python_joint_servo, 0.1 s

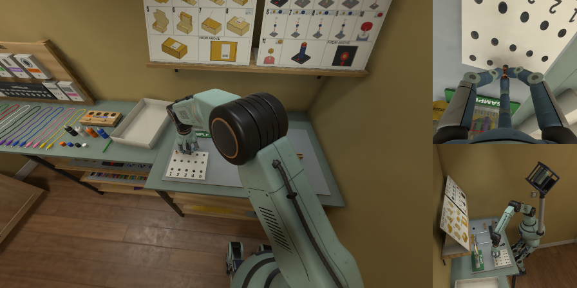R joints -40 43 76 -7 54 -34, 446 393 64, 1 0 -100, 20 98 1, 7, tips 0 -12 146, 10 5 146, -10 5 146. Torso joints 274. Base. Camera 47 218 665, 60 6 -80, 10 -100 0
arm.servo_j([-0.706, 0.750, 1.335, -0.114, 0.944, -0.600])
arm.gripper.move(0.007)
arm.move_thumb(0.000, -0.012, 0.146)
arm.move_index(0.010, 0.005, 0.146)
arm.move_middle(-0.010, 0.005, 0.146)
torso.move(0.274)
base.move(0.000, 0.000, 0.000)

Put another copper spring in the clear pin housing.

arm.servo_j([-0.685, 0.657, 1.404, -0.109, 0.967, -0.626])
arm.gripper.move(0.000)
arm.move_thumb(0.000, -0.002, 0.140)
arm.move_index(-0.003, -0.002, 0.138)
arm.move_middle(0.004, -0.002, 0.138)
